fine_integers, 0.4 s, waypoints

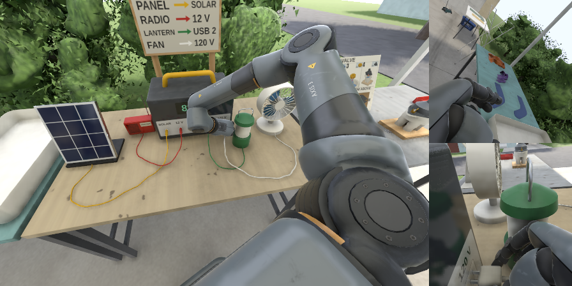R 563 -369 63, 56 -32 -77, -57 -82 -8, 10, tips 16 27 123, 25 62 124, 6 45 64, -14 43 57. L 267 518 418, 90 -36 -25, -34 -93 15, 96, tips 17 13 122, 29 -106 123, 6 -107 125, -18 -107 121. Base. Head -32 46. Camera 117 -42 539, 59 -36 -72, -53 -85 0
56270,-36912,6269,26920,-8925,10050,1008,1600,2707,12330,2489,6218,12444,560,4513,6352,-1359,4325,5653,26664,51838,41847,22388,-2557,16804,9600,1684,1262,12196,2906,-10595,12350,560,-10687,12460,-1799,-10704,12098,0,0,0,-5557,8077

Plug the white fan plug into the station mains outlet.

57400,-37247,6363,26915,-8921,10070,0,2124,4926,11616,2341,4207,11625,560,4468,6377,-1351,4334,5656,26770,51792,41844,22398,-2561,16795,9600,1683,1261,12197,2905,-10594,12350,560,-10686,12460,-1799,-10704,12098,6,0,-2,-5553,8076
